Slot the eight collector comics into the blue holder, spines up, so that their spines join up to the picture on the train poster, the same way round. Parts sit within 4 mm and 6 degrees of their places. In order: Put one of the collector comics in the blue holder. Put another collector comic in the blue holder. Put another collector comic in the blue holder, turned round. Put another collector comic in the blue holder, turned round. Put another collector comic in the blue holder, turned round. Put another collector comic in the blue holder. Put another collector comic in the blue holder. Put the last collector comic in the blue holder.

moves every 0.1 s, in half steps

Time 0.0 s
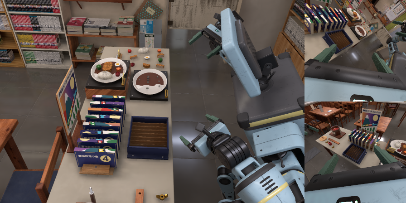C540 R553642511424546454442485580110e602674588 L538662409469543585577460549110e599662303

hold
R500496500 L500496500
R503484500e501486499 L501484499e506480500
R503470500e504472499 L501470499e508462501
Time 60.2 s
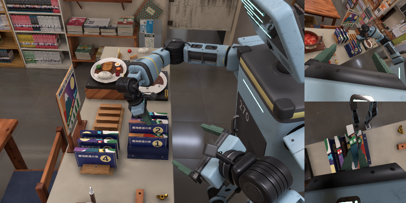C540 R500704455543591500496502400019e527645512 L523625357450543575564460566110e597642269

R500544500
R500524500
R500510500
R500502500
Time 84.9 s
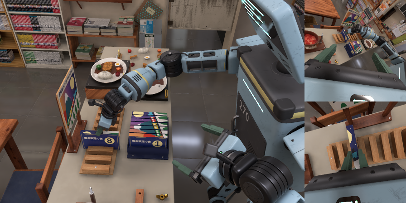C540 R441718453458591503504499600019e523652498 L523625357450542575564460566110e597642269

R500460500
R500434500
R501410501
R504398504
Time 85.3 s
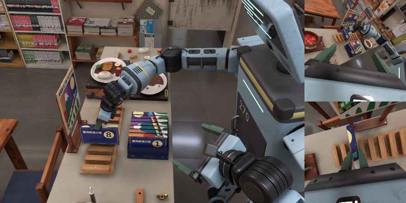C540 R441706453458591503505499600019e523646500 L523625357450542575564460566110e597642269

R514398509
R529412517
R552436534
R572458548e535476584
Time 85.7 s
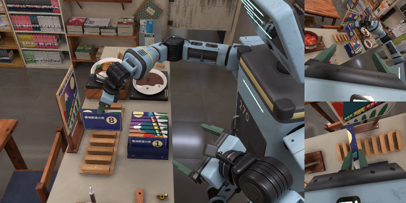C540 R447687457458591503505499600019e526637510 L523625357450542575564460565110e597642269

R584482559e547484592
R593494562
R595498562
R595502562
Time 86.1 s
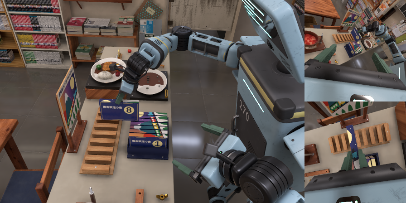C540 R466684470457590503505499600019e537635529 L523625357450542575564460565110e598642270

R594502564
R593502562
R591506561
R587508556
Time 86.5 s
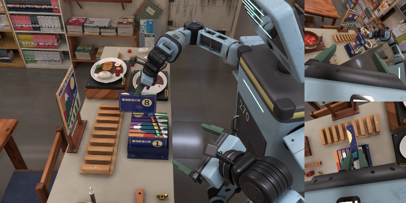C540 R486684483457590503505499600019e554636545 L523625357450542575564460565110e597642270

R572514545
R552518534
R527516519
R512510508
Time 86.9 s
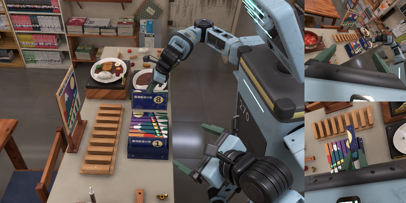C540 R498687491458591503505499600019e566636552 L523625357450542575564460565110e597642270

hold
hold
hold
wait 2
R500506500
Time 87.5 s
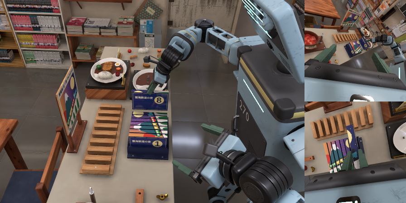C540 R498687491458591503505499600019e566637552 L523625357450542575564460566110e597642270

R500516500
R500540500
R500560500e497508500
R501574501
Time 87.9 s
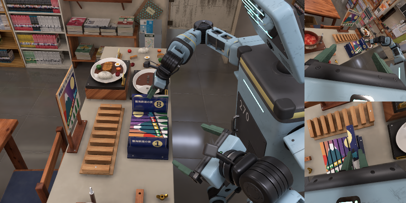C540 R498696491458591503505499600019e566638552 L523625357450542575564460566110e597642269

R499574501
R500560500
R503544500
R501524499
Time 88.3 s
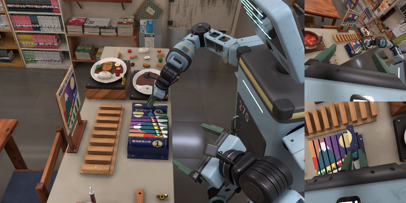C540 R499709491458591503505499600019e565642552 L523625357450542575564460566110e597643269

R500510500
R500502500
hold
hold
R501502499
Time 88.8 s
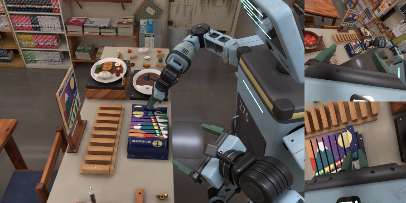C540 R498711491458591503505499600019e565643551 L523625357450542575564460566110e597643269

R501508499
R500516500
R501522501
R501518501
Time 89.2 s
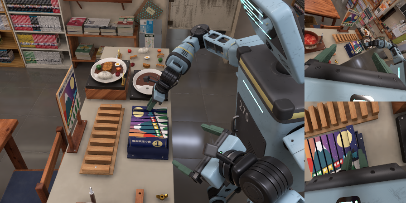C540 R498713491458591503505499600019e564644551 L523625357450542575564460566110e597643269

R500512500500500500514
hold
hold
hold
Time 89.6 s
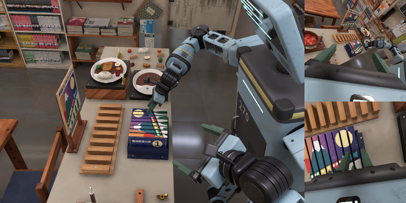C540 R499716491458591503504499600033e564645551 L523625357450542575564460566110e597643269

hold
hold
hold
R500494500
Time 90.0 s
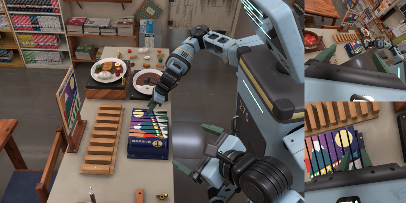C540 R499716491458591503504499600033e564645551 L523625357450542575564460566110e597643269

R500486500500500500532
R500464497
R502442493500500500540
R508422485500500500540
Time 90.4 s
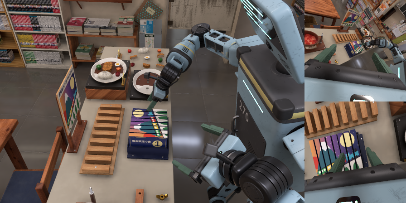C540 R499708491458591503505499600065e565642551 L523625357450542575564460566110e597643269

R511408477500500500540
R516404467501500499531e483468493
R517410461e475466490
R514424464
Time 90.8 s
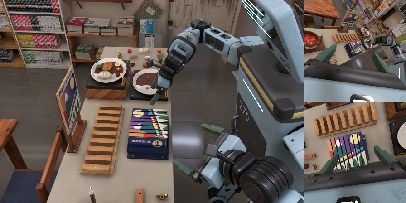C540 R502686483458591503505498600110e562636550 L523625357450542575564460566110e597642269

R513444470
R508462482
R503482492
hold
